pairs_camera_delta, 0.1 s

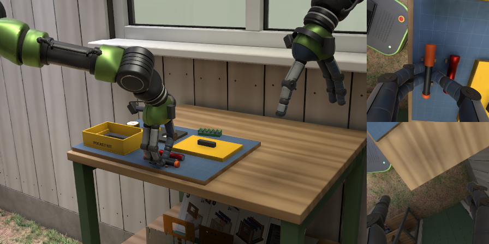R 251 -38 897, 3 95 31, 87 -18 46, 126, tips 0 -75 146, 12 74 147, -12 74 147. L -52 83 1077, 3 95 31, 57 -27 77, 10, tips 0 15 145, 12 -13 147, -12 -13 147. Base. Camera 1237, -4 -95 -31

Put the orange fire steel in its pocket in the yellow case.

R: position x=+0 y=+0 z=+0 rotation rx=+0.1 ry=+0.0 rz=+0.1 | L: grip=-10 thumb thumb_x=+0 thumb_y=-1 thumb_z=-1 index index_x=+0 index_y=+2 index_z=-1 middle middle_x=+0 middle_y=+2 middle_z=-1 | base forward=+0 left=+0 turn_left=+0.0
